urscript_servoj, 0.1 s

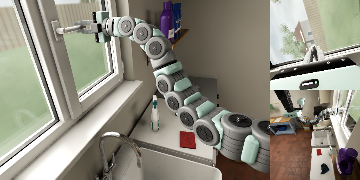R joints -1 29 15 16 30 -21 -100, 943 -184 1618, 100 -5 1, 1 5 -100, 17. Torso joints 393. Base. Camera 421 413 1694, 38 -80 -46, -92 -39 -6
servoj([-0.0258, 0.5082, 0.2675, 0.2728, 0.5225, -0.3637, -1.7535])
rq_move(215)
set_torso([0.393])
set_base([0.000, 0.000, 0.0000])

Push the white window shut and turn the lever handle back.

servoj([-0.0962, 0.4874, 0.3208, 0.2767, 0.5777, -0.3576, -1.4559])
rq_move(254)
